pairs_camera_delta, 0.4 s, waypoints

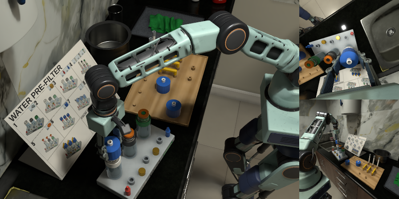R -118 142 1041, 0 65 76, -52 64 -56, 58. Base. Camera 1082, 0 -66 -75

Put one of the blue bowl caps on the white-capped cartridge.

position x=+0 y=+4 z=+6 rotation rx=+0.0 ry=+0.1 rz=+0.1 grip=-9
